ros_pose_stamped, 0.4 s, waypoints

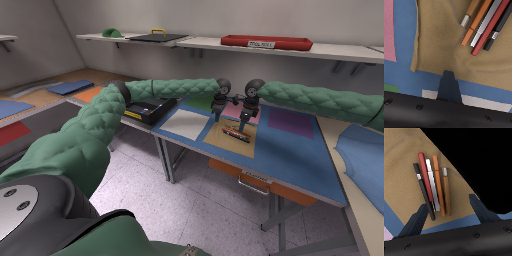R 749 0 819, 0 0 -100, 99 -16 0, 82. L 774 152 792, 0 0 -100, -100 5 0, 0. Base. Camera 141 36 1270, 69 31 -66, 41 -91 0
right_pose: {position: {x: 0.7487, y: 0.0003, z: 0.8190}, orientation: {x: 0.761, y: 0.649, z: 0.001, w: 0.001}}
right_gripper: {position: 0.0821}
left_pose: {position: {x: 0.7741, y: 0.1522, z: 0.7919}, orientation: {x: -0.690, y: 0.724, z: 0.000, w: 0.000}}
left_gripper: {position: 0.0000}
base: {forward: 0.0000, left: 0.0000, turn_left: 0.000}

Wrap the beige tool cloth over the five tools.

right_pose: {position: {x: 0.7172, y: 0.0254, z: 0.8123}, orientation: {x: 0.771, y: 0.637, z: 0.001, w: 0.001}}
right_gripper: {position: 0.0871}
left_pose: {position: {x: 0.7739, y: 0.1525, z: 0.7915}, orientation: {x: -0.690, y: 0.724, z: 0.000, w: 0.000}}
base: {forward: 0.0000, left: 0.0001, turn_left: 0.000}
